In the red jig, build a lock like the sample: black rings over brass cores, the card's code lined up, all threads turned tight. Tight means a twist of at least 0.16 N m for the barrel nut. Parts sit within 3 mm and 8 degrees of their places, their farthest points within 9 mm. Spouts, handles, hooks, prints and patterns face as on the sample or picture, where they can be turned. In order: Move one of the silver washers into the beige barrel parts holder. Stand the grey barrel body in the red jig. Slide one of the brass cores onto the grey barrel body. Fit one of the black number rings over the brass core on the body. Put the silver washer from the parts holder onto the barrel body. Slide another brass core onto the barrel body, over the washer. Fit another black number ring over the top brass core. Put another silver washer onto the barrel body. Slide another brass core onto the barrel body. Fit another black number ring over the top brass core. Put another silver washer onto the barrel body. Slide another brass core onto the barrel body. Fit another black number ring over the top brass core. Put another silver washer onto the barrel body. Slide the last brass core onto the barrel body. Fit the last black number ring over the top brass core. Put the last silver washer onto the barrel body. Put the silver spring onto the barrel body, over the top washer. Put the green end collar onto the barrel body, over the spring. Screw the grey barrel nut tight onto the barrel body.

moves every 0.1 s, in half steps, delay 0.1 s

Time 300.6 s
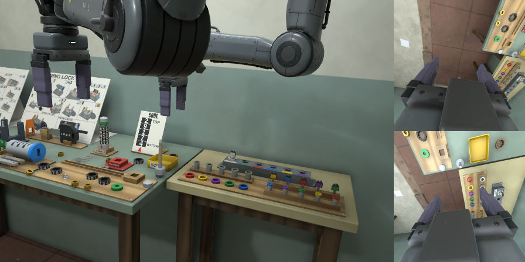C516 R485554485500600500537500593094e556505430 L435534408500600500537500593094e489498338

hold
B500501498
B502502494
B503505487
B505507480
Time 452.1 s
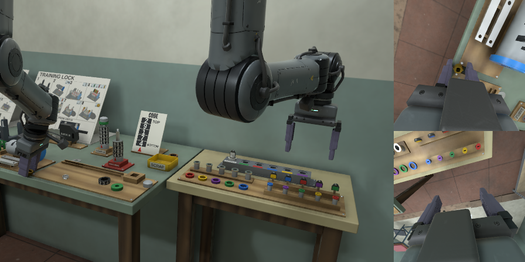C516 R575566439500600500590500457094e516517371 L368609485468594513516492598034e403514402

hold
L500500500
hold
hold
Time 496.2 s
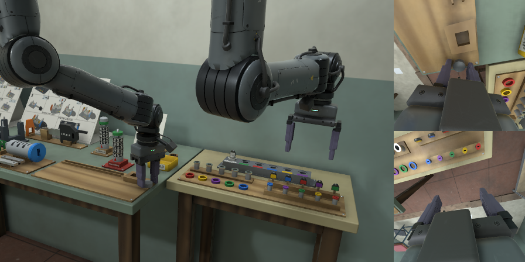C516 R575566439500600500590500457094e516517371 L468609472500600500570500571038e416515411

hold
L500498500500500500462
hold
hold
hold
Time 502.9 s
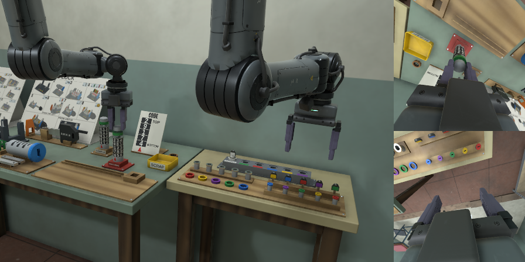C516 R575566439500600500590500457094e516517371 L435577512500600500401500514029e407515438

L500502500500614500500e497498505
L501502498500612500500e495496513
L500502500500606500500e497498514
L500502500500566500500
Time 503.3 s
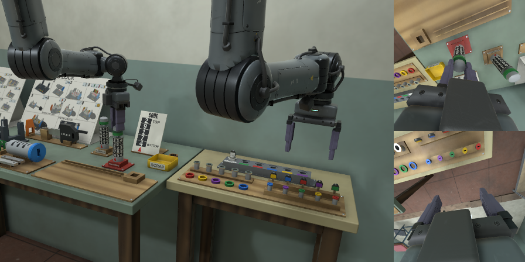C516 R575566439500600500590500457094e516517371 L435577512500600500447500585029e407515439

hold
L500502500500502500500
hold
L500502500500498500510
hold
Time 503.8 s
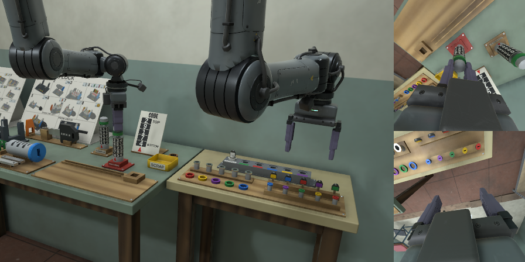C516 R575566439500600500590500457094e516517371 L435577512500600500465500594029e407515440

hold
hold
hold
hold
L500498500500492500500
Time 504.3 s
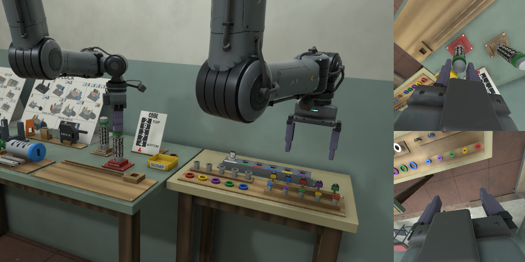C516 R575566439500600500590500457094e516517371 L435578512500600500464500593039e407515440

L500498500500452500500
L500500500500408500500
L500502500500390500500
L500500500500388500500
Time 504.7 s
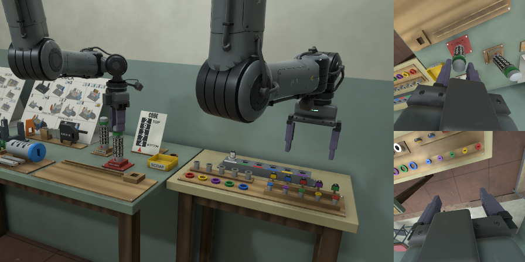C516 R575566439500600500590500457094e516517371 L435578512500600500433500574039e407516437

L500500500500388500500
L500500500502386501500
L500500500502388501500
L498500499500388500500
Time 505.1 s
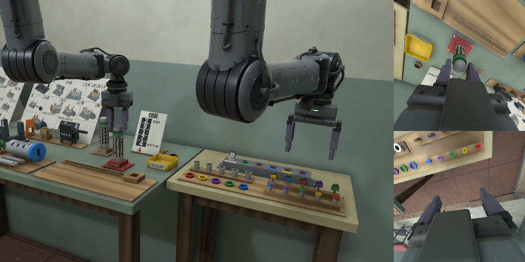C516 R575566439500600500590500457094e516517371 L435578512500600500400500496039e407517431

L500500500500388500500
L500500500500388500500
L500500500500388500500
L500500500500388500500
